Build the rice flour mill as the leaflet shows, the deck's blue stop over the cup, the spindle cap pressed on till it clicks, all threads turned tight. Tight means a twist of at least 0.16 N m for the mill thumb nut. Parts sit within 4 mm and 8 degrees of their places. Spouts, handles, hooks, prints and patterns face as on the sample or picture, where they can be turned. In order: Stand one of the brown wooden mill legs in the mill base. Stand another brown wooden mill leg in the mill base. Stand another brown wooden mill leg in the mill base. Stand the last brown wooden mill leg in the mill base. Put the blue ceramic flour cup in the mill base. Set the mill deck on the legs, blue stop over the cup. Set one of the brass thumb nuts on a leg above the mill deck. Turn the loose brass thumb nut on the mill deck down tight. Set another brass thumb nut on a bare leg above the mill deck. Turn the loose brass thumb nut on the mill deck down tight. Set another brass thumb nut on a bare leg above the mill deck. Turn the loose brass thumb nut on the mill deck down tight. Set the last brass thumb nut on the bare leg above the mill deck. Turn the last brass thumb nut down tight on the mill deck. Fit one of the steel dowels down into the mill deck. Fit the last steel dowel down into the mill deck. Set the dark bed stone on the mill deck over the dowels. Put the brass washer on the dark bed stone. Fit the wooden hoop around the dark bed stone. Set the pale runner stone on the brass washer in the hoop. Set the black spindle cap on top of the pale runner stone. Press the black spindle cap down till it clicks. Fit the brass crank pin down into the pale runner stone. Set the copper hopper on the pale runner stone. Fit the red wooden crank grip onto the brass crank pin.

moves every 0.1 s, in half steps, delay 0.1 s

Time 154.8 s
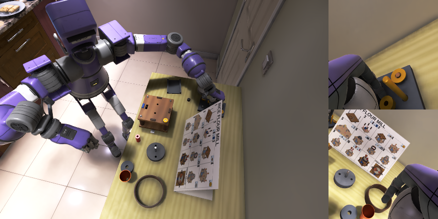C557 R433658311500600500598500482028t515517624i515576625m506544574r490540566e341640316 L584726404500600500400500505011t515472624i515436625m507456568r490459559e519662468

L498472499
L494450498500506500500
L489434498500510500500e498472518
L482416495500514500500r500500501e496466524
L474404492500518500500
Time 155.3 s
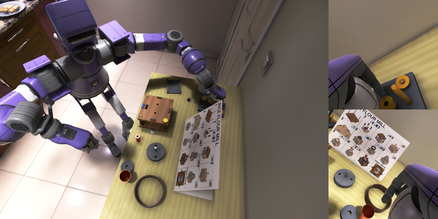C557 R433658311500600500598500482028t515517624i515576625m506544574r490540566e341640316 L582716403500600500400500509011t515473624i515436625m507456566r490458558e518659470

L470398492500518500500
L471394490500518500500t500494499i501506498
L472398491502518501500t500493499i501507498m500499499r500499499
L472398491501520503500t500491498i501508498m500499498r500499498
L470398492499520502500t500490497i501509497e499466502
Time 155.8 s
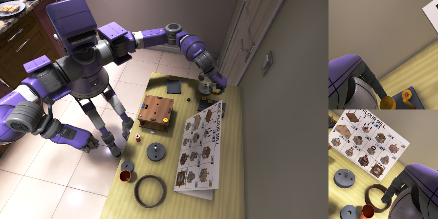C557 R433658311500600500598500482028t515517624i515576625m506544574r490540566e341640316 L574687401500600500403500526011t515473624i515437625m507455565r490458558e517650475

L468396491500518500500t500494499i501505499r500500498
L468398491500518500500t501496499i501504499r499500500
L465408488500518500500i501505499m500500501r500500501
L443430484500518500500i501505499
L418462474502518501500m500501502
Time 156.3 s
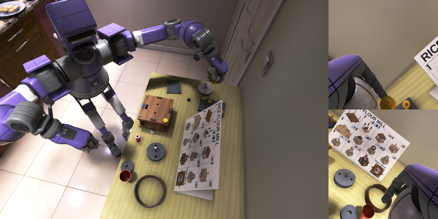C557 R433658311500600500598500482028t515517624i515576625m506544574r490540566e341640316 L566663399500600500409500541012t515472624i516436625m507455564r490457557e517644474

L405486470502518501500t500495499r500501501
L397496470500520500500t500494499i500507498
L399500471499520502500t500492499i500508498m500499499r500500499e498492499
L399500471499518502500t501491498i501509497m500499498r500499498e499486494
L396500469501518503500t501490497i502510497
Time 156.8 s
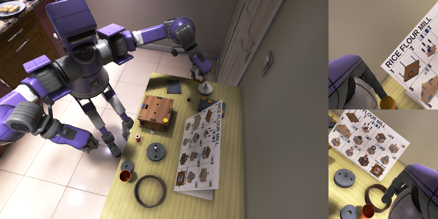C557 R433658311500600500598500482028t515517624i515576625m506544574r490540566e341640316 L539658391500600500418500558011t515472624i515437625m507456565r490458557e517641474

L400502469501518503500t501489497i502511497
L411502472499516502500m500500499
L428502478500514500500t501488497i502512497
L448500484502510501500
L465500488501506503500t501492498i501508497
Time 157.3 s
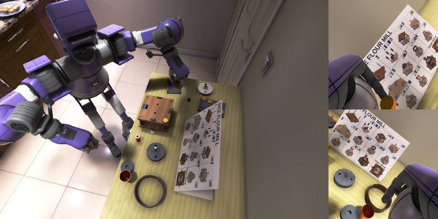C557 R433658311500600500598500482028t515517624i515576625m506544574r490540566e341640316 L516658384501600500428500569010t515471624i516437625m507455563r490457556e518639468

L482500495499504502500t501495499i500505498
L494500498i500505499m500500501r500500501
Lt500495499m500500502
Lr500501502
L500500500
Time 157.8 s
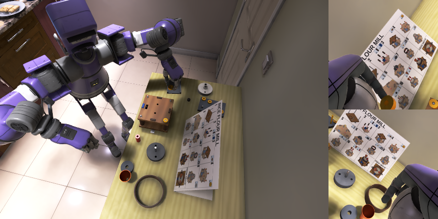C557 R433658311500600500598500482028t515517624i515576625m506544574r490540566e341640316 L512658383500600500429500570011t516472624i515436626m507455564r490457557e518639467

B500496506
B499489515
B498482526
Lm499500501 B497476535
B497470543
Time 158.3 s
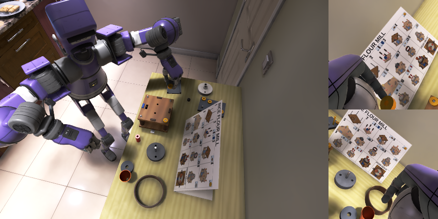C557 R435658310500600500599500487028t515517624i515576625m506544574r490540566e344640308 L511658386500600500426500567011t515472624i515436626m507455565r490458558e510639471

B498467548
B498466549
B497467548
B497471543
B498475537
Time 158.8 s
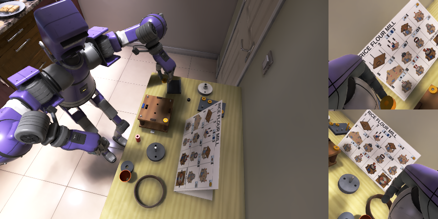C557 R442658307500600500600500504028t515517624i515576625m506544574r490540566e353640290 L503658395500600500415500553011t515472624i515436626m506455565r490458558e488639479

B499480529
B499487518
hold
hold
hold
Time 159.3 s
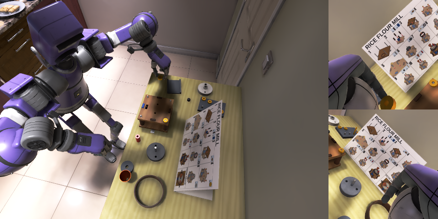C557 R445658306500600500599500512028t515517624i515576625m506544574r490540566e357640284 L500658399500600500411500546011t515472624i515436626m506455565r490458558e481639481

hold
hold
hold
hold
hold
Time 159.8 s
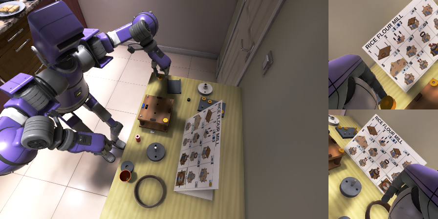C557 R446658306500600500599500512028t515517624i515576625m506544574r490540566e357640284 L500658399500600500411500546011t515472624i515436626m506455565r490458558e481639481

L504510501500504500500
L509520501500510500500
L516534501500516500500
L522546500500522500500
L528562502500528500500
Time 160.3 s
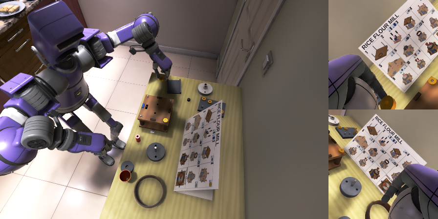C557 R446658307500600500599500512028t515517624i515576625m506544574r490540566e357640284 L503663399500600500416500554011t515472624i515436626m506455565r490458558e480643484

L531570501500532500500
L532576502500534500500i501507498
L532574502500534500500t500493499i501508498
L532578502498536499500t500491498i501509497m500500499r500499499
L531574501498536499500t501490498i502510497m500500498r500499498
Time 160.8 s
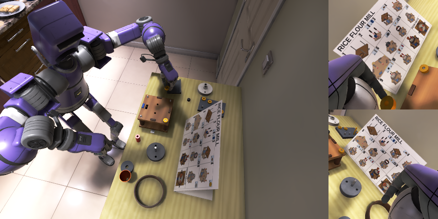C557 R446658307500600500599500512028t515517624i515576625m506544574r490540566e357640284 L511682400500600501436499577011t515472624i515437625m506455565r490458558e477651490

L525566502500530500500t501489497i502511496
L518556502500524500500t502487496i502512496e499510502
L512544501500516500500r500500499
L507530500t501488497m500499499
L503516499500502500500t501492498i501508498
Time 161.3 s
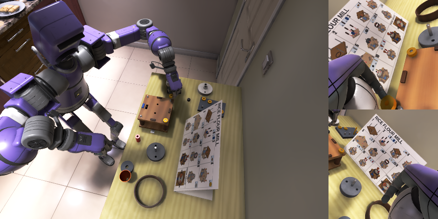C557 R446658307500600500599500512028t515517624i515576625m506544574r490540566e357640284 L516697400499600500454499589010t516471624i516438625m506455563r490457556e477655490

Lt500495499i500505499
Lm500501502r500500501
Lr500501502
Lm500501502
L497502498498500499500
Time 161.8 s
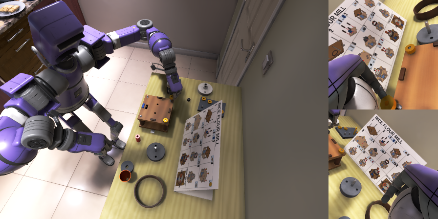C557 R446658307500600500599500512028t515517624i515576625m506544574r490540566e357640284 L516699400500600501455499589011t515472624i515437625m506456564r490458558e477655490

L495508497496500499500
L495510497
L495510497497500501500
L493508496497500501500
L494510498
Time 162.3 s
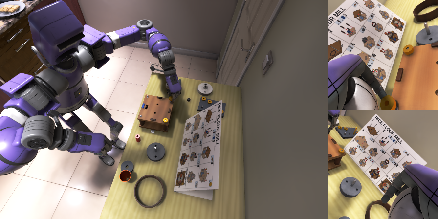C557 R446658307500600500599500512028t515517624i515576625m506544574r490540566e357640284 L515701399500600498455502589011t515472624i515437625m506456565r490458558e476656491

L497512501
L500512500
L500510500
L500512500
L500512500
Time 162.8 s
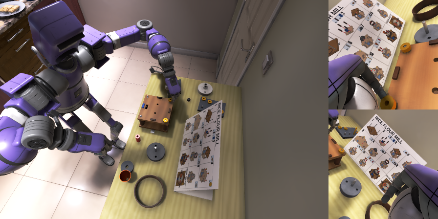C557 R446658307500600500599500512028t515517624i515576625m506544574r490540566e357640284 L514704399500600497455502589011t515472624i515437625m506456565r490458558e476657491

L500508500
L500504500i501507498m500500501r500500501
L500500500t501493499i501508498
Lm500499500r500499499
Lm500499499
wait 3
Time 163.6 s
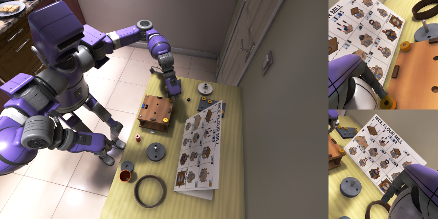C557 R446658307500600500599500512028t515517624i515576625m506544574r490540566e357640284 L515704399499600497455502589012t515473624i515435626m506455564r490457557e476657491

Lt501497499i501504499
Lt500499500i500500501
Lt500501500i500499500
Lt500502500i500499500
Lt500502500i500498499
Lt500503500i500497500
Lt500508500i500491500m500500502r500501503
Lt501507500m500499504r500502506
Lm500501507r500502506
Lt500501500m500501507r500501505
